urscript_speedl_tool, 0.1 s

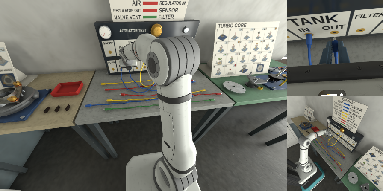R -113 361 687, -10 74 66, 99 0 14, 12. Base. Camera 1278, 0 69 72, 100 0 0

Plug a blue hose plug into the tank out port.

speedl(in_tool([-0.012, -0.006, 0.048, -0.02, 0.18, -0.01]), a=5)
rq_move(255)
set_base([0.000, 0.000, 0.00])
